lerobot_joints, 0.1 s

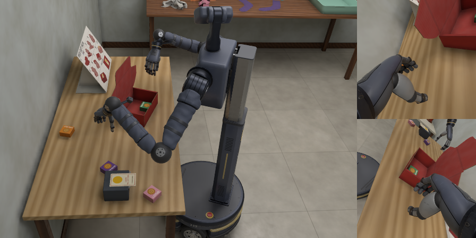R joints 28 52 -20 108 94 -91 -55, 432 -247 926, 0 2 -100, -2 100 2, 43, tips 15 17 124, 21 76 125, 4 76 125, -13 77 122, -28 78 110. L joints 15 48 -3 114 63 -82 -11, 487 309 916, 0 1 -100, -82 57 0, 76, tips 15 -1 124, 21 -92 125, 4 -92 125, -12 -92 122, -28 -94 108. Torso joints 685. Base. Camera -214 1536 2069, 20 -75 -62, -96 -29 4
{"right_j1.pos": 28.3, "right_j2.pos": 51.9, "right_j3.pos": -19.5, "right_j4.pos": 108.3, "right_j5.pos": 94.5, "right_j6.pos": -91.4, "right_j7.pos": -55.3, "right_grip.pos": 45, "right_thumb_x.pos": 15.0, "right_thumb_y.pos": 17.5, "right_thumb_z.pos": 124.2, "right_index_x.pos": 21.0, "right_index_y.pos": 76.0, "right_index_z.pos": 125.3, "right_middle_x.pos": 4.3, "right_middle_y.pos": 75.8, "right_middle_z.pos": 124.9, "right_ring_x.pos": -12.6, "right_ring_y.pos": 76.5, "right_ring_z.pos": 121.9, "right_little_x.pos": -28.0, "right_little_y.pos": 78.3, "right_little_z.pos": 109.5, "left_j1.pos": 14.7, "left_j2.pos": 47.9, "left_j3.pos": -2.7, "left_j4.pos": 114.4, "left_j5.pos": 62.6, "left_j6.pos": -81.8, "left_j7.pos": -11.3, "left_grip.pos": 79, "left_thumb_x.pos": 14.6, "left_thumb_y.pos": -0.9, "left_thumb_z.pos": 124.3, "left_index_x.pos": 21.5, "left_index_y.pos": -91.9, "left_index_z.pos": 125.3, "left_middle_x.pos": 3.8, "left_middle_y.pos": -92.3, "left_middle_z.pos": 125.5, "left_ring_x.pos": -12.3, "left_ring_y.pos": -92.4, "left_ring_z.pos": 121.7, "left_little_x.pos": -27.5, "left_little_y.pos": -93.6, "left_little_z.pos": 107.6, "t1.pos": 685.2, "forward.pos": 0.0, "left.pos": 0.0, "turn_left.pos": 0.0}

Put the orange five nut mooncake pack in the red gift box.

{"right_j1.pos": 28.2, "right_j2.pos": 52.0, "right_j3.pos": -19.5, "right_j4.pos": 108.5, "right_j5.pos": 94.5, "right_j6.pos": -91.3, "right_j7.pos": -55.2, "right_grip.pos": 45, "right_thumb_x.pos": 14.3, "right_thumb_y.pos": 18.0, "right_thumb_z.pos": 124.8, "right_index_x.pos": 20.9, "right_index_y.pos": 76.1, "right_index_z.pos": 125.3, "right_middle_x.pos": 4.4, "right_middle_y.pos": 75.9, "right_middle_z.pos": 124.9, "right_ring_x.pos": -12.6, "right_ring_y.pos": 75.8, "right_ring_z.pos": 121.9, "right_little_x.pos": -27.9, "right_little_y.pos": 78.5, "right_little_z.pos": 109.5, "left_j1.pos": 24.5, "left_j2.pos": 42.9, "left_j3.pos": -10.2, "left_j4.pos": 106.4, "left_j5.pos": 52.9, "left_j6.pos": -81.6, "left_j7.pos": -4.5, "left_grip.pos": 79, "left_thumb_x.pos": 14.5, "left_thumb_y.pos": -0.9, "left_thumb_z.pos": 124.3, "left_index_x.pos": 21.5, "left_index_y.pos": -92.1, "left_index_z.pos": 125.3, "left_middle_x.pos": 3.8, "left_middle_y.pos": -92.4, "left_middle_z.pos": 125.5, "left_ring_x.pos": -12.1, "left_ring_y.pos": -92.3, "left_ring_z.pos": 121.6, "left_little_x.pos": -27.6, "left_little_y.pos": -94.0, "left_little_z.pos": 107.5, "t1.pos": 685.1, "forward.pos": 0.0, "left.pos": 0.0, "turn_left.pos": 0.0}
